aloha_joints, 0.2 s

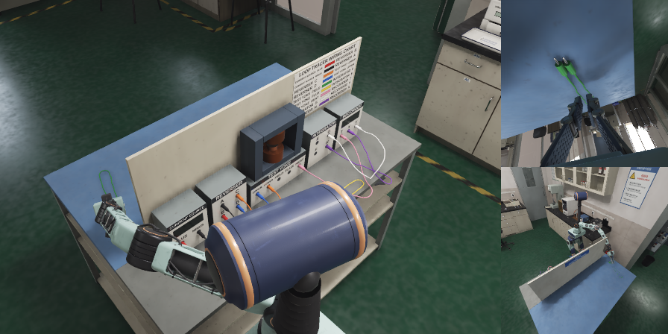R joints -30 81 -40 55 3 13 53, 862 60 883, 71 -27 -65, 36 93 1, 12. Torso joints 422. Base. Camera -250 390 2096, 52 -49 -70, -68 -73 0
[-0.522, 1.410, -0.706, 0.968, 0.055, 0.223, 0.930, 0.09, 0.422, 0.000, 0.000, 0.000]

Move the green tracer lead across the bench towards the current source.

[-0.521, 1.411, -0.707, 0.968, 0.055, 0.219, 0.931, 0.08, 0.422, 0.000, 0.000, 0.000]
